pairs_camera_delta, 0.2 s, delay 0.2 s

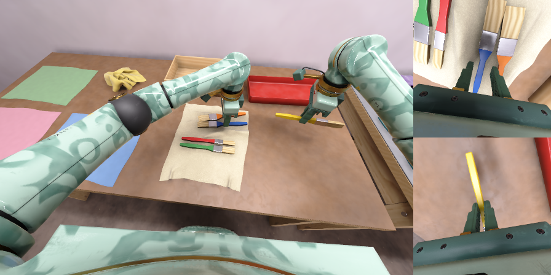R 330 -66 503, 1 53 85, 40 -78 49, 10. L 73 -70 573, -1 54 84, -2 -84 54, 34. Base. Camera 481, 0 -54 -84

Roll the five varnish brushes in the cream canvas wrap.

R: position x=+0 y=+0 z=+0 grip=-2 | L: position x=-1 y=+9 z=+13 rotation rx=+0.0 ry=+0.0 rz=-0.1 | base forward=+0 left=+0 turn_left=+0.0
